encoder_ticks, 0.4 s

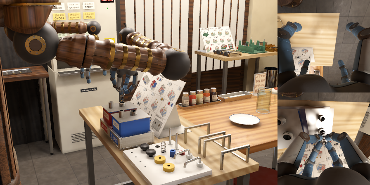R joints 11 77 -85 107 77 -81 51, 521 217 201, 0 29 -96, 71 67 21, 18, tips 0 -19 178, 19 0 178, 0 19 179, -19 0 178. L joints 93 87 -93 116 86 -88 -23, 498 570 194, 1 -1 -100, -70 71 -1, 176, tips 0 98 179, 97 0 179, 0 -98 179, -98 0 179. Torso joints 323. Base. Camera -25 -1191 639, 39 87 -29, 91 -42 -2
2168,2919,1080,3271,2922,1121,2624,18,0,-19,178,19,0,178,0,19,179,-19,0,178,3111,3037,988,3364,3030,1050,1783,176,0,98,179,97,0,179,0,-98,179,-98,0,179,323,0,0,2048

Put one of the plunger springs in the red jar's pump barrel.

2169,2913,1074,3271,2911,1127,2623,3,0,-14,175,13,0,175,-1,11,175,-12,0,175,3111,3037,988,3363,3030,1050,1783,176,0,98,179,98,0,179,1,-98,179,-98,1,179,323,0,0,2048
